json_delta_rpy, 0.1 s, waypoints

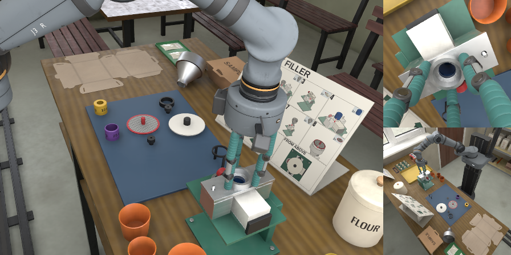R 582 -314 211, 0 1 -100, -98 -19 0, 49. Base. Camera 206 -679 710, 45 66 -60, 85 -52 7

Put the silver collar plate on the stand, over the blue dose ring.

{"arm": {"position": {"x": -0.4, "y": 0.2, "z": -4.0}, "rotation": {"roll": -0.7, "pitch": -0.2, "yaw": 0.0}, "grip": 0.31}, "base": {"forward": 0.1, "left": 0.4, "turn_left": 0.0}}
